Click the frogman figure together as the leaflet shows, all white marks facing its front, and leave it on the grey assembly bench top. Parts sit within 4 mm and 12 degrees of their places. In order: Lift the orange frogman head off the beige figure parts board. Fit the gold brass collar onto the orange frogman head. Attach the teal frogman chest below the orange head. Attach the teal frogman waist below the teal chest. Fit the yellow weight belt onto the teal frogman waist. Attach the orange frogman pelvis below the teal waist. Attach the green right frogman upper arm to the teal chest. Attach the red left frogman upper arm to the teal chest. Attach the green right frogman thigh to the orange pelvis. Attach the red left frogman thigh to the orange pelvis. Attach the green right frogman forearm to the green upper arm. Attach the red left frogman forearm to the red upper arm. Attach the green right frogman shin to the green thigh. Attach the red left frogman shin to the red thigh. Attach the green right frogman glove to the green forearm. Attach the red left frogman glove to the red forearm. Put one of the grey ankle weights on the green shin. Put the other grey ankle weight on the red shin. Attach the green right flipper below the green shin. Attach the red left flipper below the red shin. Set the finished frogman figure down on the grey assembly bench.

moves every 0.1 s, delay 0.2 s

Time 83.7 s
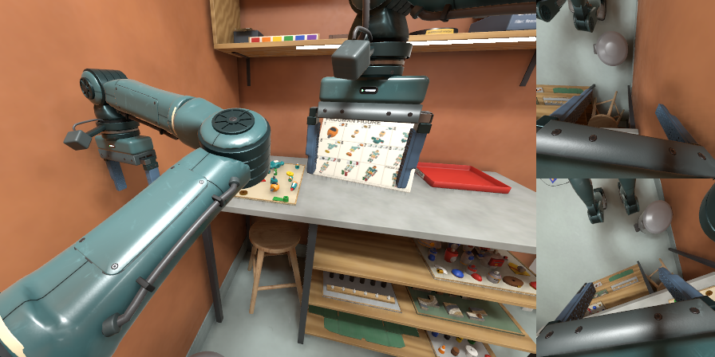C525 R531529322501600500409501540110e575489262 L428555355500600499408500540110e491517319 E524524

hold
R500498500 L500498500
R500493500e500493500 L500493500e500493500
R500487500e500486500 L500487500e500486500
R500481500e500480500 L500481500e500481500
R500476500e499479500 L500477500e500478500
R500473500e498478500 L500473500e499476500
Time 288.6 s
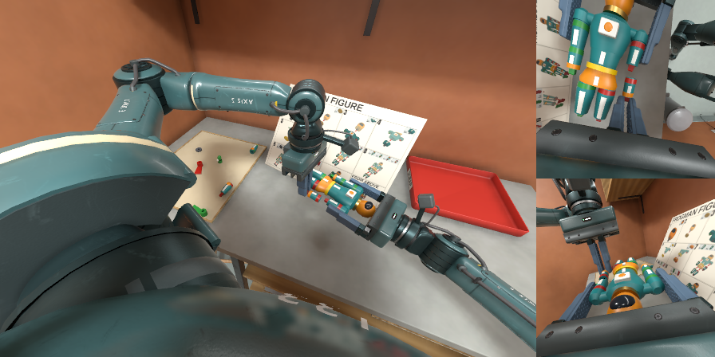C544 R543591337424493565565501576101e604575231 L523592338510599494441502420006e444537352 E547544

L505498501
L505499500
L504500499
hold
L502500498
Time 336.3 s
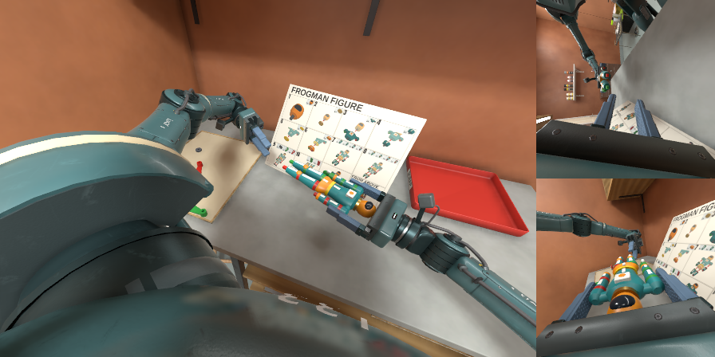C544 R543591337423494564564500577101e604575231 L497595383556537426489592537033e455550354 E547544

L433512515525506509500
L434512515524507509500
L433512516523507509500
L432511516523507510500
L433511516523508511500
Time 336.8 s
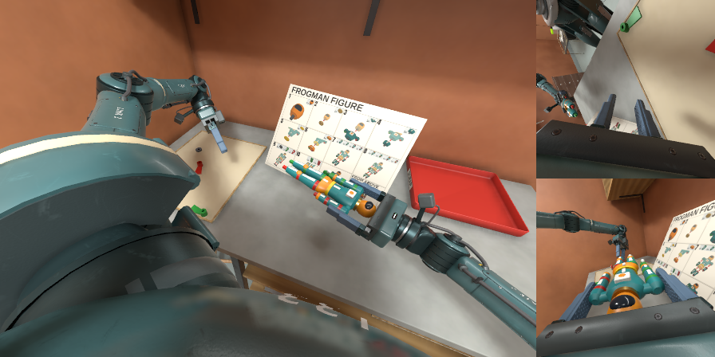C544 R543591337423494564564500577101e604575231 L462601390540574446482564575033e434541349 E547544

L432510516523509512500
L433510516522509512500
L433510517521509512500
L435510516520509513500
L443512514517508512500
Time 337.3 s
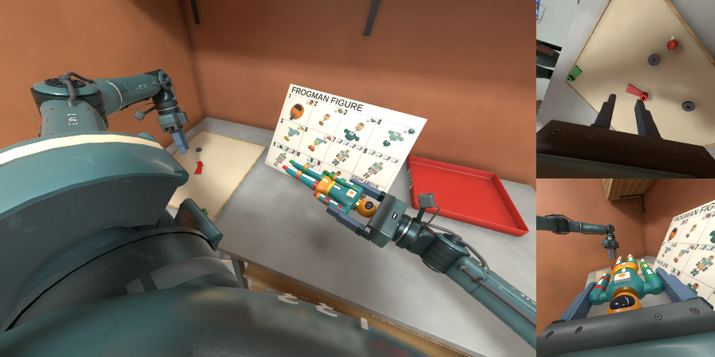C544 R543591337423494564564500577101e604575231 L425607399517596478487525596033e417540338 E547544

L460517511512506509500
L476520507507503506500
L490516503504501503500
L497511501
L500505500
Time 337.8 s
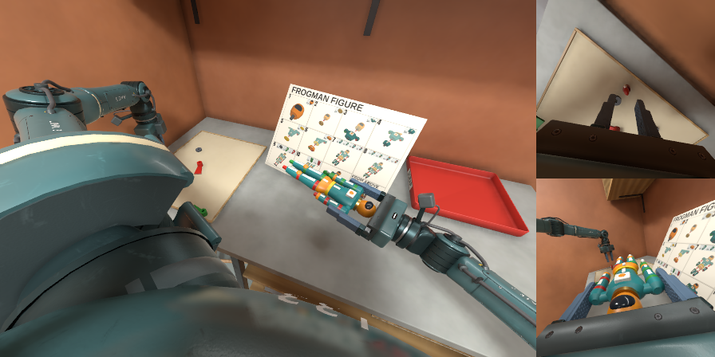C544 R543591337423494564564500577101e604575231 L403615404500600499495501600033e411541332 E547544

hold
hold
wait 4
L500503500500501500497
L500507500
L500512499500502500500
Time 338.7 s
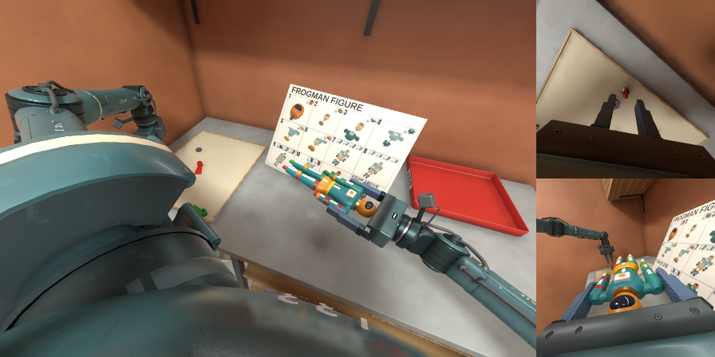C544 R543591337423494564564500577101e604575231 L403617404499600500495500600033e411541332 E547544

L500516499
L500517500
L500516500
L500512500
L500508500
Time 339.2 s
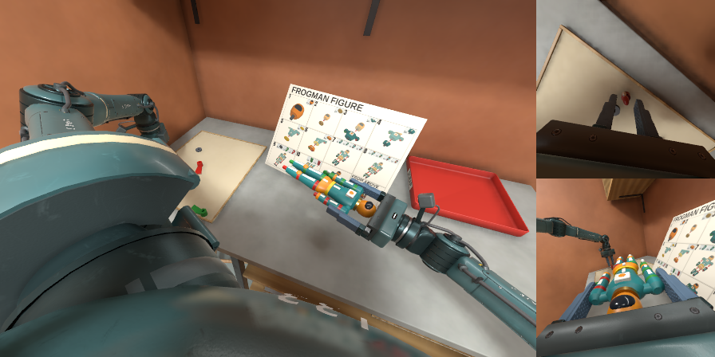C544 R543591337423494564564500577101e604575231 L403623404500600500498500600030e413541335 E547544

hold
hold
hold
hold
L500500500500500500469
hold
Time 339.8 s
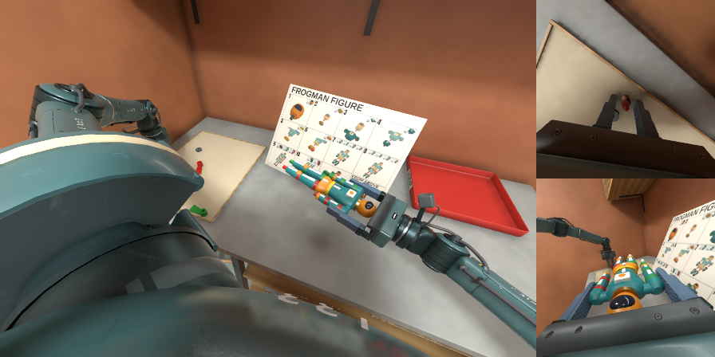C544 R543591337423494564564500577101e604575231 L403627404499600500498500600030e415542336 E547544

hold
hold
hold
hold
L500496500
L502490498500502500500
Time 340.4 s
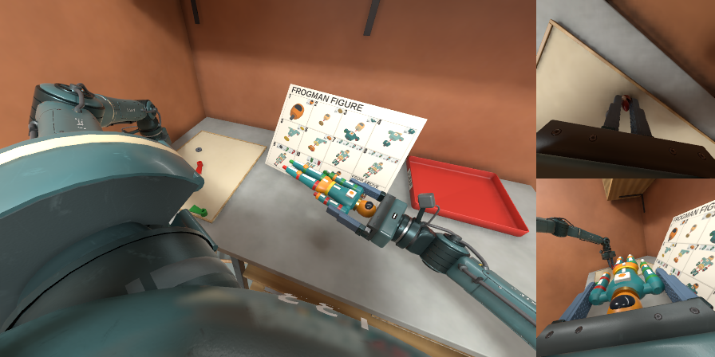C544 R543591337423494564564500577101e604575231 L403627404499600500498500600016e415542336 E547544

L506485490500506500500
L511482480500512499500
L519486468500520499500
L526493457500527500500
L530498451499531500500e475498462
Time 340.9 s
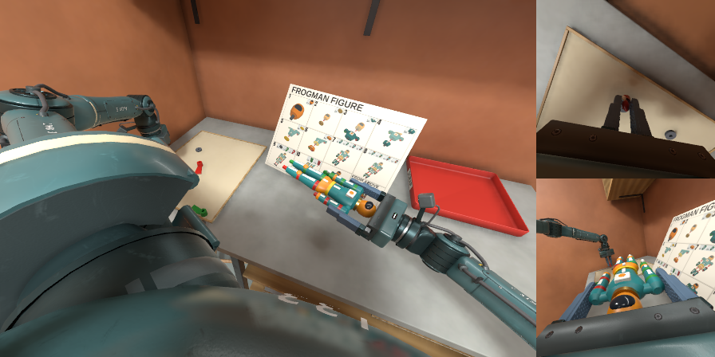C544 R543591337423494564564500577101e604575231 L406621400500600500507500600016e408541329 E547544

L531501450499532500500e479499464
L525507460499525499500
L517513473499517499500
L509516486499509499500
L503516495
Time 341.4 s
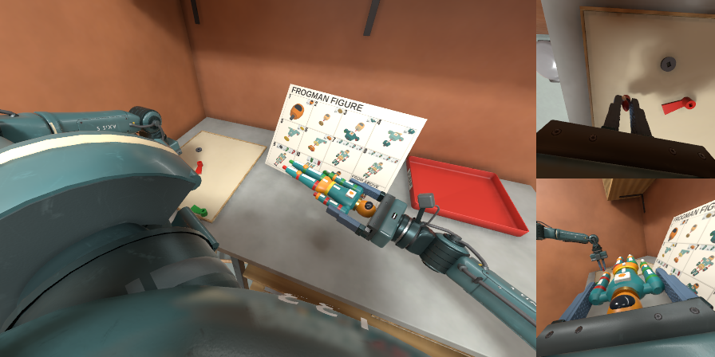C544 R543591337423494564564500577101e604575231 L420620378499600501554499584016e396539311 E547544

L500511499
L500506500
hold
hold
hold
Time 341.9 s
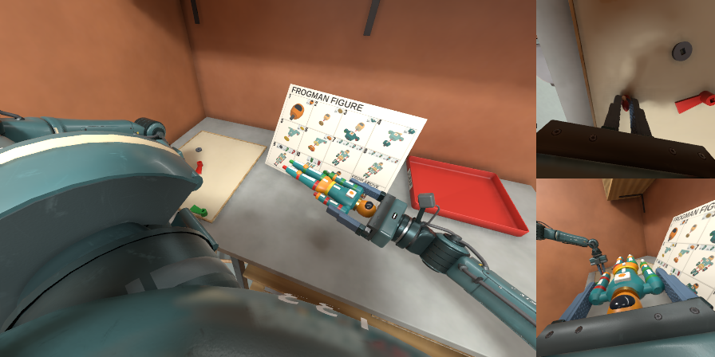C544 R543591337423494564564500577101e604575231 L422627374500600501561499579016e396539311 E547544

L500500500500500500525
hold
hold
hold
hold
hold
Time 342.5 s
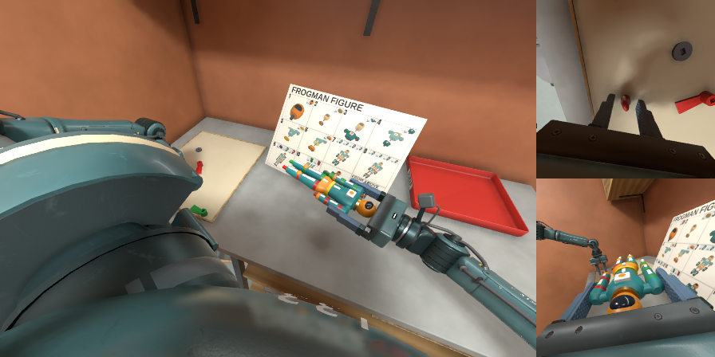C544 R543591337423494564564500577101e604575231 L422627374500600501561500579041e396539311 E547544

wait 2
L500498500
L500495499
L500490499499501500500
L500483500499502500500
L500481500497507500500e500501499
L500484500493516500500e502501505
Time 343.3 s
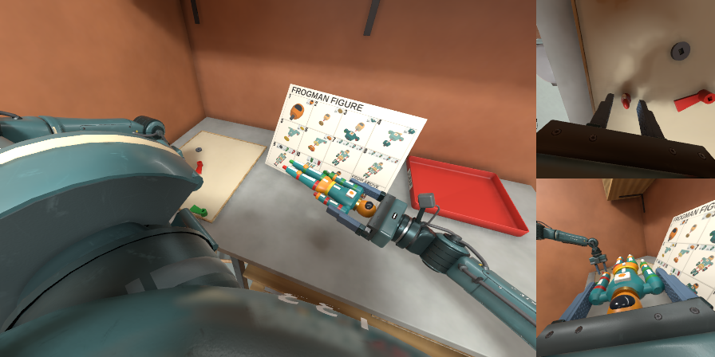C544 R543591337423494564564500577101e604575231 L422624374500600500561500579041e396539311 E547544

L500490501490525499500e507501515
L500496500487531498500e511501521
L499498500485534497500e514501524
L499499500484535495500
L499499500484535493500
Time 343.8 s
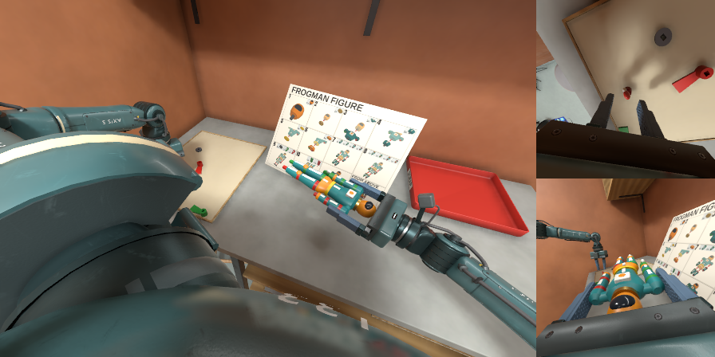C544 R543591337423494564564500577101e604575231 L422618374499599486584509554041e398539315 E547544

L499499500485532491500
L499498500488526492500
L500499500492518494500
L500499500496510497500
L500500500498504499500
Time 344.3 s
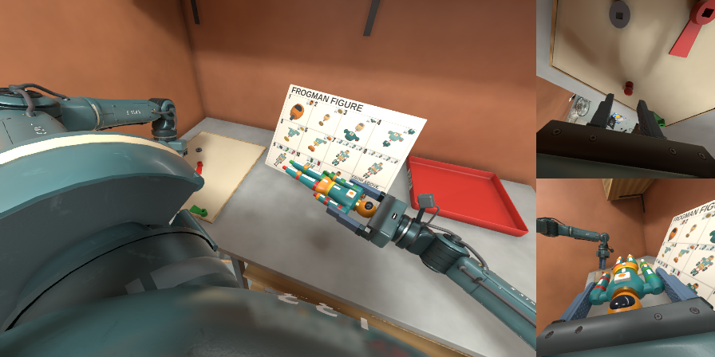C544 R543591337423494564564500577101e604575231 L421617374495592461600503496041e407539328 E547544

L500500500
hold
hold
hold
hold
hold
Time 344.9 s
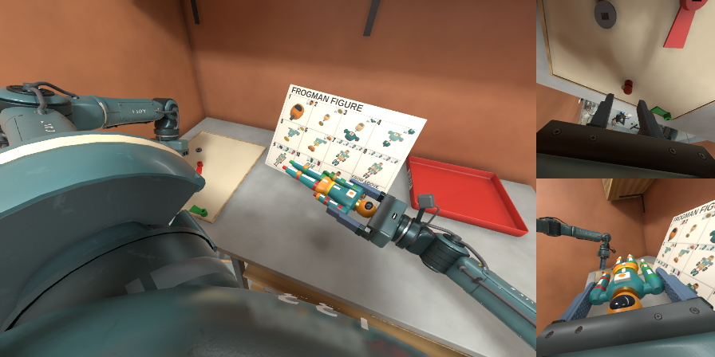C544 R543591337423494564564500577101e604575231 L422617374494591458599500487041e408540330 E547544

L499503500
L499507500
L499512500500499500500
L499515500
L500517500
L500516500501500500500
L500511500
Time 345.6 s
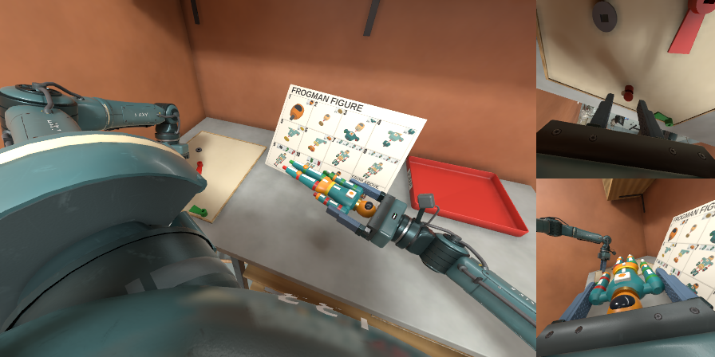C544 R543591337423494564564500577101e604575231 L421622374495591458599500488041e410540331 E547544

L500507500
hold
L500501500
hold
hold
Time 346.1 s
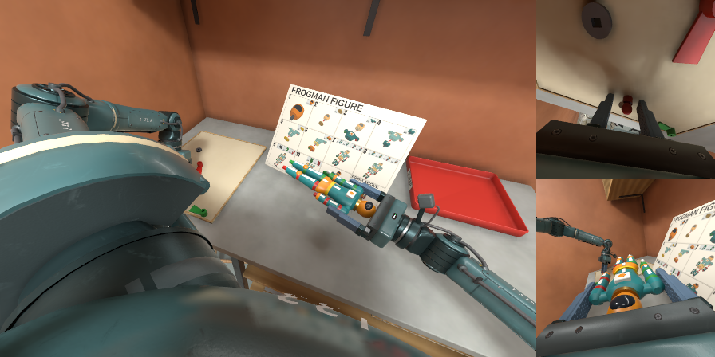C544 R543591337423494564564500577101e604575231 L421627374495591459599500487041e411540333 E547544

L500500500500500500460
hold
hold
hold
hold
hold
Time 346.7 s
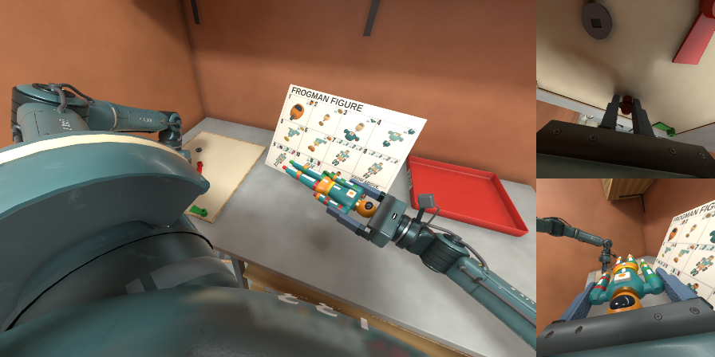C544 R543591337423494564564500577101e604575231 L421627374495591459599500488021e411540333 E547544

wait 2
L500495500
L500489500
L503479498500498500500
L508472496499493499500
L520473492497483499500e492501490
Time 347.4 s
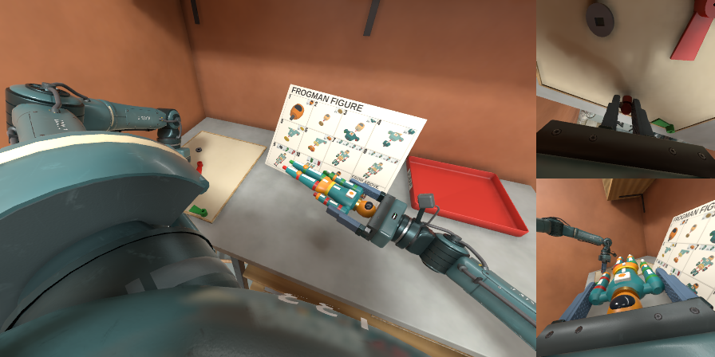C544 R543591337423494564564500577101e604575231 L421624374495591459599500488020e411540332 E547544

L532479488495473499500e493503491
R500499500 L542484485493466498500e494503493
L545486483490463498500e494501493
L547487483487462499500
L548487484485462499500
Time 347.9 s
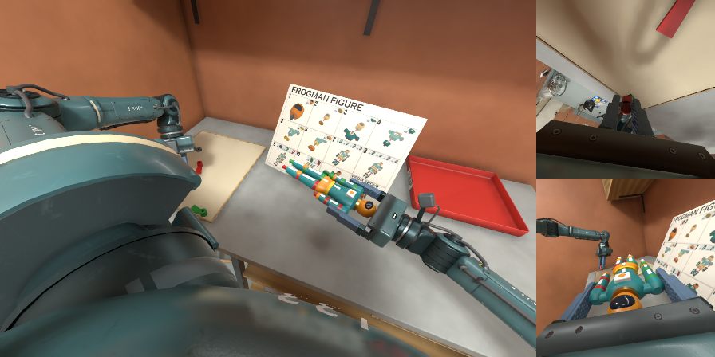C544 R543591337423494564564500577101e604575231 L436612369516587454595499531020e406540327 E547544

L548487484483462499500
L547486483481463500500
L547486483478465500500e496501493
L547486484476467499500e496503494
L547486485474468498500
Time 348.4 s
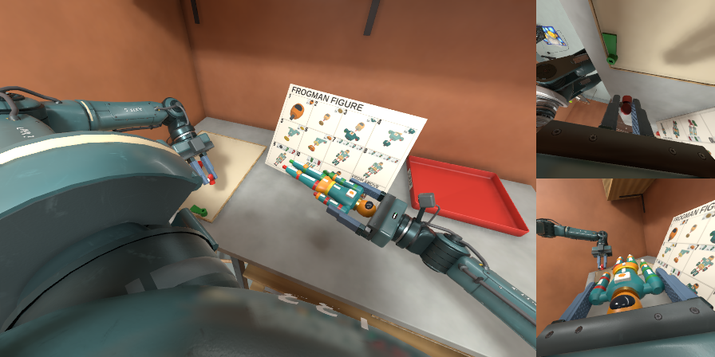C544 R543591337423494564564500577101e604575231 L462605360550573453554516582020e403539323 E547544

L546485485472470498500
L546485484470472498500
L546485484468474498500
L545485485466476498500
L545485486465478497500e505502506
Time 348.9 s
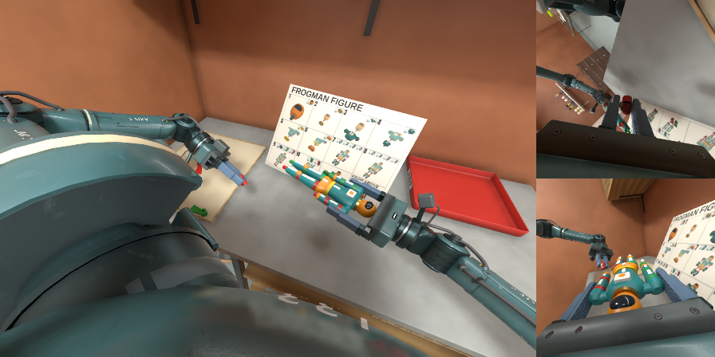C544 R543591337423494564564500577101e604575231 L484598352575550457512554583020e402540322 E547544

L545486486465481496500e507505509
L545485486464483495500
L542488486466486495500
L538493486472489496500
L531501488482493497500
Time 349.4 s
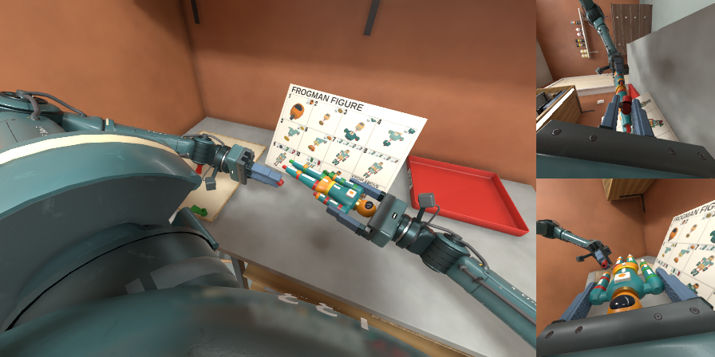C544 R543591337423494564564500577101e604575231 L508589345592518466494594534020e405541326 E547544

L523506490491497499500
L515507493
L508505495
L503502497
L501501499
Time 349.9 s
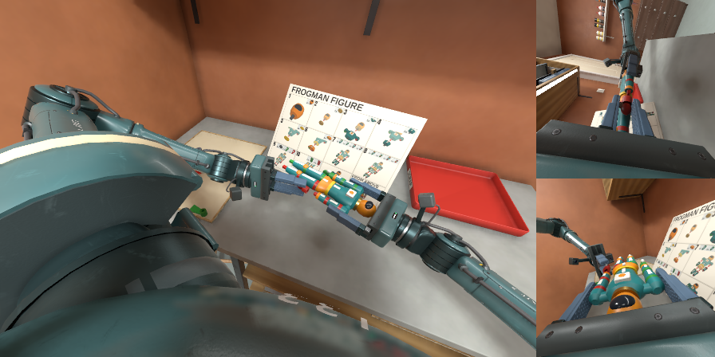C544 R543591337423494564564500577101e604575231 L524590339596505473496600504020e414542335 E547544

hold
hold
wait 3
L503499500500499499500
L505499499499499499500
L505500499
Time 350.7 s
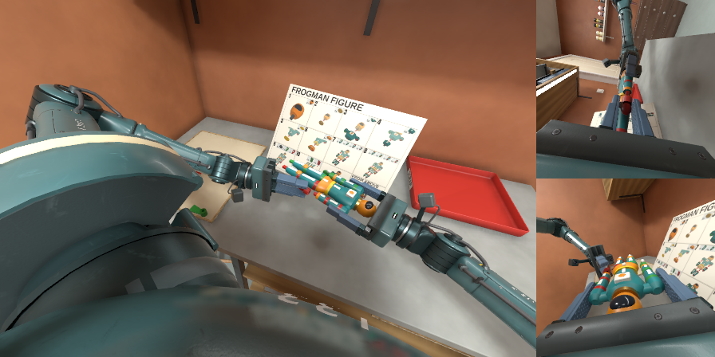C544 R543591337423494564564500577101e604575231 L524590338596505473496600504020e415542336 E547544

L504500499
L504500498
L504500497
L505500496
L505500496
